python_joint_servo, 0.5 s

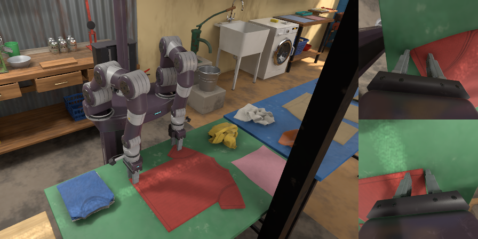R joints -9 41 30 124 0 -16 -81, 285 -152 814, 0 0 -100, -100 1 0, 38. L joints -11 8 77 110 0 -16 -79, 204 161 814, 1 0 -100, 100 -1 1, 45. Torso joints 748. Base. Camera 1064 -542 1709, -65 53 -55, 61 79 6
right.servo_j([-0.165, 0.720, 0.531, 2.162, 0.007, -0.274, -1.406])
right.gripper.move(0.038)
left.servo_j([-0.197, 0.136, 1.351, 1.927, 0.006, -0.284, -1.385])
left.gripper.move(0.045)
torso.move(0.748)
base.move(0.000, 0.000, 0.000)

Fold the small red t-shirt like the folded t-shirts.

right.servo_j([-0.167, 0.723, 0.534, 2.161, 0.008, -0.278, -1.405])
right.gripper.move(0.000)
left.servo_j([-0.200, 0.138, 1.356, 1.925, 0.008, -0.292, -1.384])
left.gripper.move(0.026)
